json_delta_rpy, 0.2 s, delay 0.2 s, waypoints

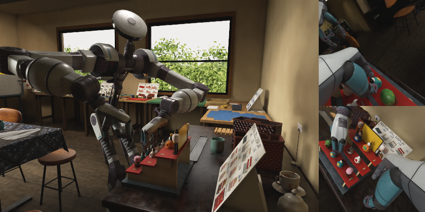R 595 -470 220, 0 0 -100, 69 73 0, 38, tips 21 18 153, 21 98 155, 9 55 93. L 530 -227 114, -1 -6 -100, 5 100 -6, 10, tips 21 -36 154, 23 -79 155, 9 -54 93. Base. Camera 1252 -967 496, -65 74 -15, 75 66 1

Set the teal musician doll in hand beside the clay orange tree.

{"right": {"position": {"x": 0.0, "y": -0.1, "z": 0.5}, "rotation": {"roll": 0.3, "pitch": -0.2, "yaw": 0.0}, "thumb": {"thumb_x": 0.1, "thumb_y": -0.3, "thumb_z": 0.0}, "index": {"index_x": 0.0, "index_y": 0.2, "index_z": 0.0}, "middle": {"middle_x": 0.0, "middle_y": 0.0, "middle_z": 0.1}}, "left": {"position": {"x": -11.8, "y": 12.8, "z": 58.3}, "rotation": {"roll": 0.0, "pitch": -0.2, "yaw": -0.5}, "grip": 0.18, "thumb": {"thumb_x": -0.1, "thumb_y": 8.8, "thumb_z": -0.3}, "index": {"index_x": -1.0, "index_y": -9.1, "index_z": -0.5}, "middle": {"middle_x": 0.0, "middle_y": -0.1, "middle_z": 0.2}}, "base": {"forward": 0.2, "left": 0.5, "turn_left": 0.0}}
